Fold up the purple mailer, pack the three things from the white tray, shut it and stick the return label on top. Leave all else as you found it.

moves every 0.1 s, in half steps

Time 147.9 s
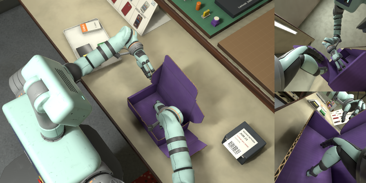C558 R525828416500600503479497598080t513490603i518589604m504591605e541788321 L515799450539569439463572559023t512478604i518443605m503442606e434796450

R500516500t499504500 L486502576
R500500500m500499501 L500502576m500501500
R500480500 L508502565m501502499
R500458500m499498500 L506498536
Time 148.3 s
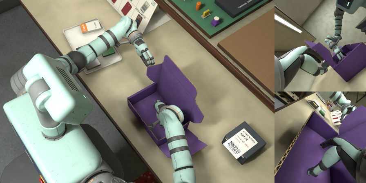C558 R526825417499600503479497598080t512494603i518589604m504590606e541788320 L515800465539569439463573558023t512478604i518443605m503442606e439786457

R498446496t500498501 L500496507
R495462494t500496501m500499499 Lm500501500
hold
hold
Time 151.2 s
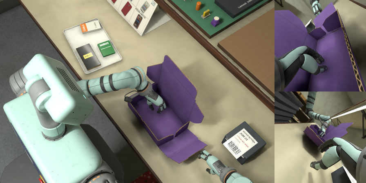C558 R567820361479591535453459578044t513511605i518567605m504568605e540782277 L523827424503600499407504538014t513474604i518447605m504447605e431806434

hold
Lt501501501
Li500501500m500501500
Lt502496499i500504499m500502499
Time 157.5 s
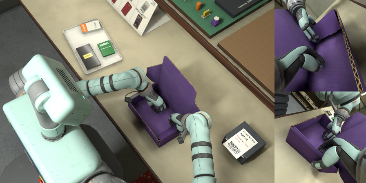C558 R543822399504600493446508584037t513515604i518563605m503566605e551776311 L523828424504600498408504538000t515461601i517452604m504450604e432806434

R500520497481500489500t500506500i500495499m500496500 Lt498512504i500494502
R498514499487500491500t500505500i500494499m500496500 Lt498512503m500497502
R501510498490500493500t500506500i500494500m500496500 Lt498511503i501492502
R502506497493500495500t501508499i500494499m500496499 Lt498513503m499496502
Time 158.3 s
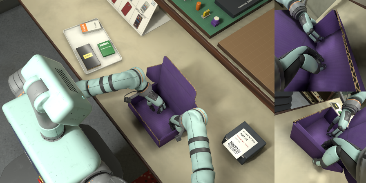C558 R544825398511598483447520583025t513521604i518558605m504560605e552774315 L523828424504600498408504538009t514469603i518447605m503448605e431806434

R503502495 Lt497517503i500493502
R503502495502500501500i500496499m500499500
R505500493508500506500 Lt497516503
R504500491518498513500t500501500i500498500 Lt496516503m500497502
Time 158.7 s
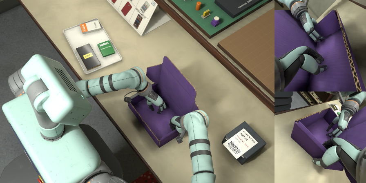C558 R544826397508599488447515583024t513522604i518559605m504560605e551775313 L523827424504600498407504538016t514473604i518444606m503446606e431806434

R504498491525498517500
R506498492527500517500 Li500499501m500499501
R505498493521500512500t500505499i500493498m500496499 Lt496513502i500504500
R502498497510500507500t500506499i500491498m500495499 Li500506499m501500500
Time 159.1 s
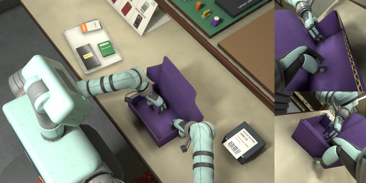C558 R544826396498600503445496584024t513523604i518560606m503561605e549780306 L523827424503600499407503538020t513476605i518442607m503445607e432806434

Rt500506499i500490498m500494499 Lt497512502i500506498m500501500
Rt500505499 Lt497511501m500501499
Rt500506499i499490498m500494499 Lm500502499
Rt501507498i499489498
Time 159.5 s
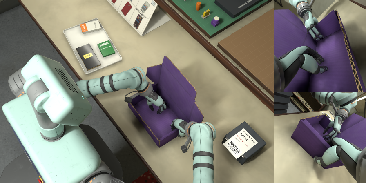C558 R544826396497600504446495584017t513528603i518557605m503558605e548780305 L523827424503600499407503538016t513475605i518448605m504446606e432806434

Rt501508497i499488497m500493498
Rt501510497i500487497m500493498 Lt496511501
R501496498t501511496i500487496m500493498 Lt497510501
Rt501511496m500493498
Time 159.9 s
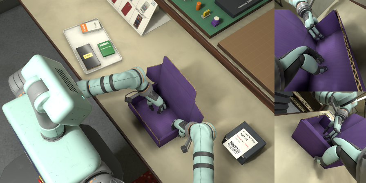C558 R544826396497600504446495584014t513529603i518556606m503556605e548780305 L523827424503600499407503538016t513475604i518448605m504447606e432806434

Rt501512496i499486496
Rt501513495m501493497 Lt496509502
Rt501514495i499485495m501492497
R502494501508502503500t502515494
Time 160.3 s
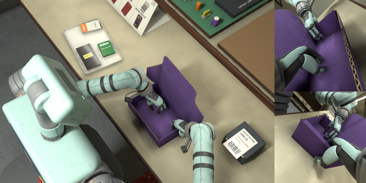C558 R544826396497600504446495584013t513529603i518555606m504556605e548780305 L523827424503600499407503538015t513475605i518448605m504447606e432806434

R500494503518502510500
R498494503507500505500t502518493i499483494m500491497 Lt496509501
R497496505484500491500t502520492
R494498508473500483500t502521491i499483494m500491497 Lt497508501
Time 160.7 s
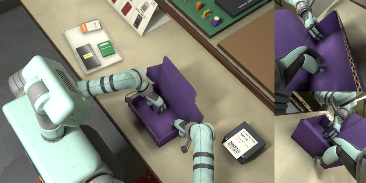C558 R544826396497600505446494584011t513529603i518553605m504553605e548780305 L523827423503600499407503538016t512476605i518448605m504447606e432806434

R494500508471500479500t503522490i499483493 Lt498507501
R495500507472500480500t503524489
R498500506474500484500 Lt498506501
R500498503492500497500t503526488i499486494 Lt498506502
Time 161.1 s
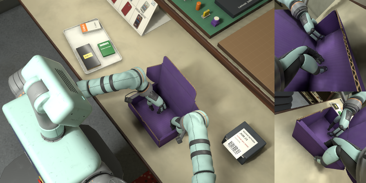C558 R544826396511598484447520583007t513529603i518549604m504550604e552774314 L523827424503600499407503538015t512475604i518448605m504447606e432806434

R500496500515500510500t503526487i499485494m500495498
R501494498527500517500t503528486i499484494m500493498
R502494497531500519500 Lt498506501
R500494500521500515500
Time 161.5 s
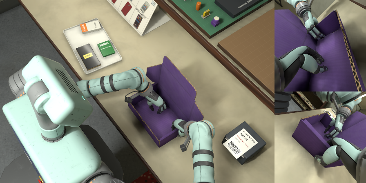C558 R545826396500600500446500584005t513532603i519549605m504550605e549778307 L523827424503600499407503538015t512475605i518448605m504447606e432806435

R498494503510500507500i498482492
hold
Lt498504500
hold
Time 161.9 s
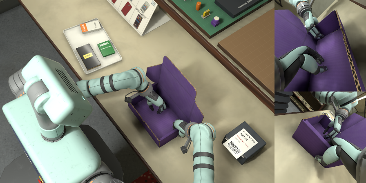C558 R545826396498600504446495584004t512532603i514549605m503550605e549779305 L523827424503600499407503538015t512475605i518448605m504447606e432806435

L498510503t499508500i500496500m500497499
L498492503t499509501
L496470502t499509501m500497500
L494446501t500503500e510492510
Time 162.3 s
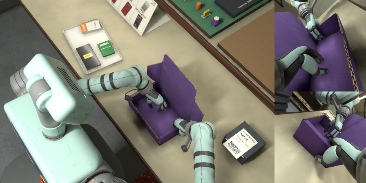C558 R545826397497600504446495584003t512533602i514549605m503550605e549779305 L523823425503600499407503538026t511483605i518444605m504444605e432806436

Rt505523488i503482491m500492496 L496434499t501497499
L498430496t502495499
L502438480502510501500
L510460441502532504500t501497500
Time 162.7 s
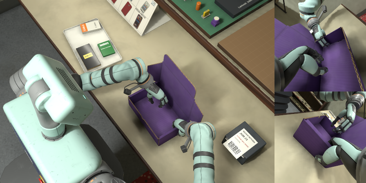C558 R544825396497600504446495584003t512533602i515549605m503549605e549779305 L523811423503600499409503541023t512479604i518444605m504444605e437802440

L517476409504548508500e563476493
L518480398505554506500e571474482
L518480395505556506500e573462490
L516480397505556506500e577442505
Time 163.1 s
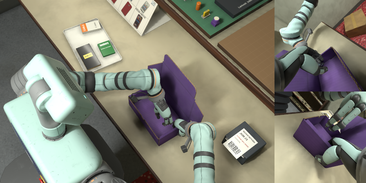C558 R545825396497600504446495584003t512533602i515549605m503549605e549779305 L527806398498600505435495576021t513477604i518444605m504444605e452795438

L512490420504544505500e563446508
L505512462500522503500e526480498
L499520492
L496510502
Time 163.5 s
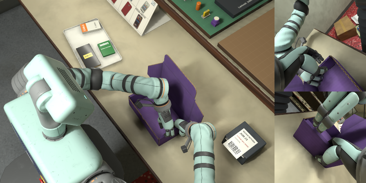C558 R545826396497600504446495584003t513533602i515549605m503549605e549779305 L529808391496600506448493585021t513477604i518444605m504444605e460789439

L496502502
Rt503523488m501493496
hold
hold
hold
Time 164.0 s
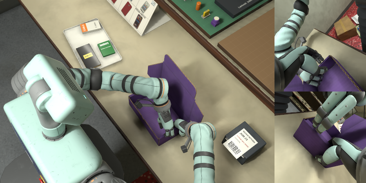C558 R545826396497600504446495584003t512533602i515549605m503550604e549779305 L529809391497600506448493585021t513477604i518444605m504444605e459789438

L496496502
hold
hold
hold
L495496507
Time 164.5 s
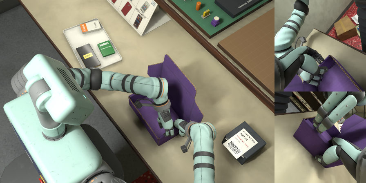C558 R545826396497600504446495584003t512533602i515549605m503550604e549779305 L529808391497600506448493585021t513477604i518444605m504444605e459789439

L495496514
L496502509
L497510505
L496512502
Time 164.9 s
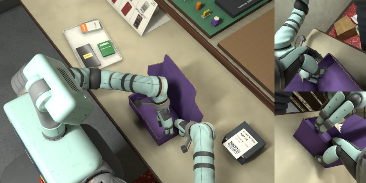C558 R545826396497600504446495584003t512533602i515549605m503550604e549779305 L528810393497600506448493585021t513477604i518444605m504444605e458790440

L496510502
L496510502
L496512502
L496512502i500498501m500496502
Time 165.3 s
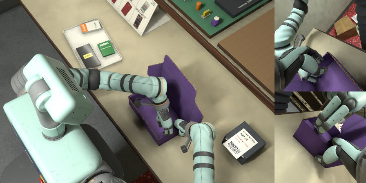C558 R545826396497600504446495584003t512533602i515549605m503550604e549780305 L528811394497600505448494585019t513477604i518446605m504447604e457791439

hold
Li500497501m499494502
Li500497501m499494503
Rt502523488 Li500496501m499493503
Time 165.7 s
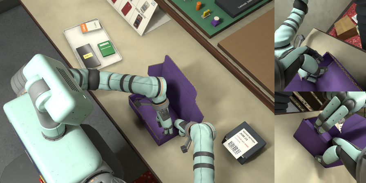C558 R545826396497600504446495584003t512533602i515549605m503550604e549780305 L528811394498600505448495585019t513477604i517446605m503447604e456791439

L498512499
L498514499m500492503
L498518499
L497520500i501497500m500491503
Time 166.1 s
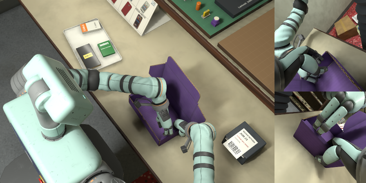C558 R545826396497600504446495584003t512533602i515549604m503549604e549780305 L528812393498600505448495585021t513477604i517443606m503446604e456791439

L497518500
Lm500492503
L498518503504502505500i500501500
Li499502500m500494503
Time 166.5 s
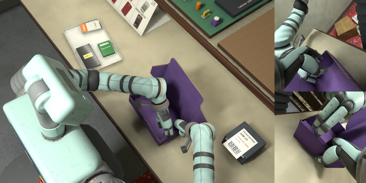C558 R545826396497600505446495584004t511532603i515548604m503549604e549780305 L528812393499600504448496585023t513477604i518442606m503442605e456792439

Lm500495503
L496516502
L495510504m500497503
L495502504
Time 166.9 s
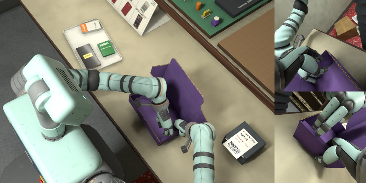C558 R545826396497600505446495584004t512532603i515548604m503549604e549780305 L528812393498600504448495585023t513478604i517444606m503441607e456791439

L496494502m501499502
L497486500m501499501
L500478497m501500500
L499476494m500501499
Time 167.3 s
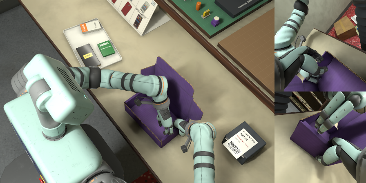C558 R545826397497600505446495584003t510533602i515548604m503550604e549779305 L528808393497600506448493585023t513478604i517444606m504440608e458789440

L499488494m500503498e507498493
L502498494
Lm500502498
hold
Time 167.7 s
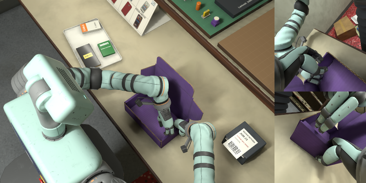C558 R545826396497600504446495584003t510533602i515548604m503550604e549779305 L529808392496600506448493585022t513478604i517444606m504443605e459789439

hold
R498498499 L503496492500482500500
R498500499 L508496486500470500500e503498500
R498500499 L504502488500478500500e501494506
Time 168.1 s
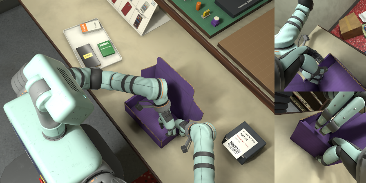C558 R545826396497600504446495584003t510533602i515548604m503550604e549780305 L530808391495600505437493578021t513478604i517444606m504444605e459789439

R497500500t505523488 L501510496e497496508
L498512499e498502503
L497512500e496506499
L496512502
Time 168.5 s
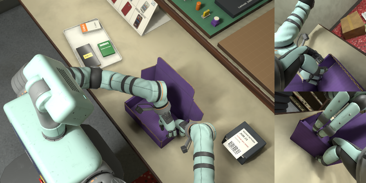C558 R545826396497600504446495584003t510533602i515548604m503550604e549780305 L530810390496600505436494577020t513478604i517444605m504445604e459789440

L496516502i501500500m499499501
Lm499498502
L497516505
Li501498501m499496503
Lm500495503
Rt505520491i501484493m500493497 Lm500494503
Rt505514495i502489496m500495498 Lm500493503
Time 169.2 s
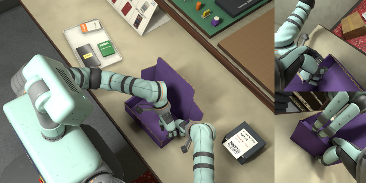C558 R545826396497600505446495584004t510533602i515548604m503550604e549780305 L531810390496600504436494577019t513477604i518445605m504447604e459789440

Rt504509497i503491497m500497499 Li500498501m499493504
Rt504507498i504493498m501498499 Lm499492504
Rt503505499i501496499 Li500497501
Rt503503499i500498499m501499499 Lm499491504
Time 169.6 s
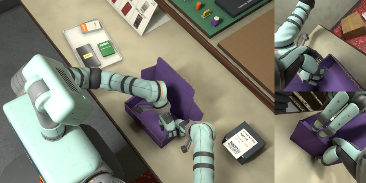C558 R545826396497600505446495584005t511532603i518548605m503551605e549780305 L531810390496600504436495577020t513477604i518444605m503446604e459789440

Rt503503499i499499499
Rt503502500m500499500 Lm499490504
Ri500498500m500498500
Ri500498500 Lm499489504
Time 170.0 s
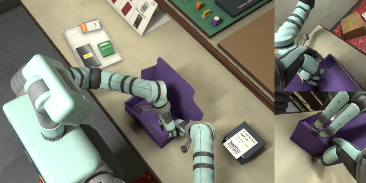C558 R545826396497600504446495584007t512531604i518549605m503551605e549780305 L530810390496600504436495577020t513477604i518444605m503446604e459789440

Rt502504499
Lm500488504
L497518505
L495520504
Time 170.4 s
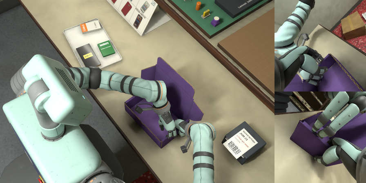C558 R545826396497600505446495584007t512531604i518549605m503551605e549780305 L530810390496600504436495577021t513477604i518443605m504445605e459789440

L495524504m499488504
Rm500498499 L494528505m499488504
L494530505m499487504
Li501500501
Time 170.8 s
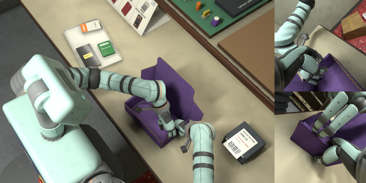C558 R544826396497600505446495584007t512531604i518549605m503551605e549780305 L530810390497600503436495577021t513477604i518443605m503445605e458789440

L497530505
Li501500502m500486504
hold
L495530504503502502500i501500502
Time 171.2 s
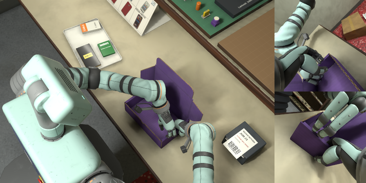C558 R544826396497600504446495584007t512531604i518549605m503551605e549780305 L530810390497600503436496577021t513477604i518443606m504445605e458789440

L493532507496502495500i500500501
L490536510490500490500m499486504
L490536510488500489500i500501500
L491538509490502490500m499487503
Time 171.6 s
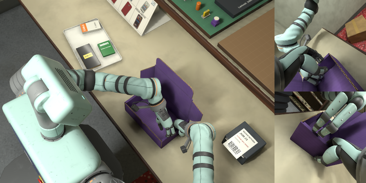C558 R544826396497600505446495584007t512531604i518549605m503551605e549780305 L529811391506600492436510576023t513477604i518441606m503442606e451794440

L503498500505500503500i500504499m499489503
Rt503504499m500498500 Li500506499
L503500495i500504499m500498501
L497498498502500501500i500501500m501509498
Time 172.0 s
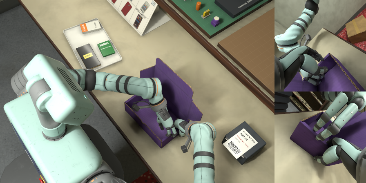C558 R545826397497600504446495584007t513531604i518549605m503551605e549780305 L530811391505600493436508576027t513477604i518445606m503432609e452794440

Lm501511497
Rt501502499m500498499 L494494501t500504500i500494500m500505497
Rt500501500i500499500m500499500 L497484500t500509500i500487500m500496498
Rt500499500i500501500m500501500 L496474502t500515500i500483499m500488498
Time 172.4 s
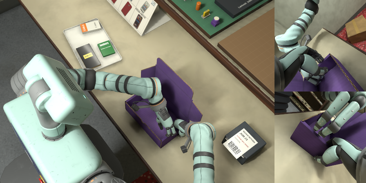C558 R545826396497600505446495584007t513530604i518549605m503551606e549780305 L530810391505600494436508576025t513479604i518443606m503441606e453793441

Rt500499500i500502500m500502500 L491472509t500518500i500483500m500483500
R498492499t500498500i500503500m500503500 L481476521500496500500t500519500i500483500m500482500
R497464500t500497500i500503500m500503500 L462490547500476503500t500517499i500486500m500482500e457508526
R497434500t500495500i500505500m500505500 L448512571504458505500t500515499i500489500m500486500e429520528
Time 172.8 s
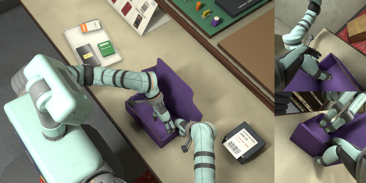C558 R545825396497600504446495584011t513529604i518552605m503553606e550778305 L527805395505600494433507574065t513499605i518421606m503422605e449792446

R497424500t500495501m500503500 L456536579505458503500i500492499
R503424495502500501500t500496501 L476552576503466502500
R531426480513496509500t500497500 L504564561503478502500
R562432460523494519500t500498500 L519564543502486501500
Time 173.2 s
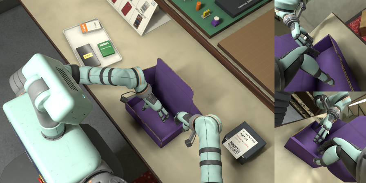C558 R547806395495599509446490583020t513523605i518556605m503557606e553770301 L521816413503600498414504551081t513510603i518412604m503411605e435797448

R580444441527494521500 L515546520
R587454439528494522500 L505526503
R595464466530492523500 L498520499
R591474506533492523500 L496520499
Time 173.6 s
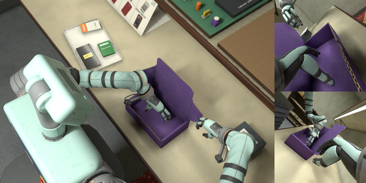C558 R566796385477593529445463575021t513522604i518556605m503557606e553769295 L523824416503600498412503548081t513511603i518411604m503411605e433799446

R560490554538492526500e493530610 L497528500e496514485
R520510583539492528500e478544636 L499532502500500500500e495514482
R482530563533492526500e465548602 L497518500
R459538527527494521500e460554550 L494516501
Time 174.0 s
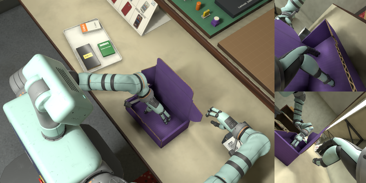C558 R572796398457575550452434557022t513522604i518556605m503557606e549777318 L523828416504600498412504548081t513512603i518411604m504411605e433801444

R457526492515498510500e463558494 Lt500498501
R457510467 Lm500499501
R452504464
R447504470
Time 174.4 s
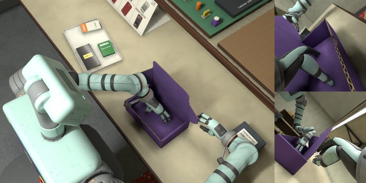C558 R563800394453570554454428553022t513522604i518556605m503557606e542788311 L523828416504600499412504548081t512511603i518411604m503411605e432801444

R449502486i500501500
R452498503 Lt501498501
R454496517
R460494526i500503501 Lt501497501
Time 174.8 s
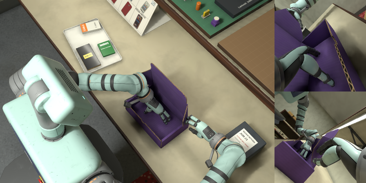C558 R552801393453570554454428553021t513522604i517554605m503557606e537794306 L523828416504600499412504548081t512511603i518411604m503411605e432801444

R472492529i500504501
R480492532
R486492534500498500500i501500500m501504501
R492494526i500499500m501505501 Lm500498501
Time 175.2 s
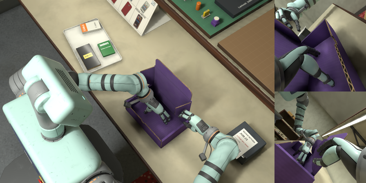C558 R548799398453570554454428552020t513522604i517558606m503553605e536795310 L523828416504600499412504548081t512512603i518411604m503411605e432801444

R505500493m500506501 Lt501496501
R523504464m500506501
R549502458
R569500468 L499512502m500499501
